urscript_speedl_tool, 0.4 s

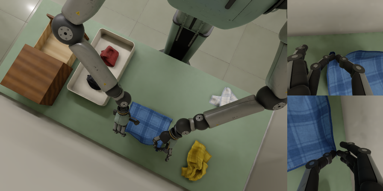R -117 921 -67, -9 74 -66, -42 -63 -65, 0, tips 0 -6 142, 23 21 147, 0 11 144, -23 21 147. L 75 916 -164, -48 70 -53, -78 -6 62, 0, tips 0 10 145, 23 -78 145, 0 -6 148, -23 -87 142. Base. Camera 1783, 0 99 14, 100 0 0

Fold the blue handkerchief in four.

speedl(in_tool([-0.006, 0.044, 0.021, 0.00, 0.00, 0.00]), a=5) # right
rq_move(255) # right
set_thumb([0.000, 0.000, 0.000]) # right
set_index([0.000, 0.000, 0.000]) # right
set_middle([0.000, 0.000, 0.000]) # right
set_ring([0.000, 0.000, 0.000]) # right
speedl(in_tool([0.039, -0.009, 0.025, 0.00, 0.00, 0.00]), a=5) # left
rq_move(255) # left
set_thumb([0.000, 0.000, 0.000]) # left
set_index([0.000, 0.000, 0.000]) # left
set_middle([0.000, 0.000, 0.000]) # left
set_ring([0.000, 0.000, 0.000]) # left
set_base([0.000, 0.000, 0.000])
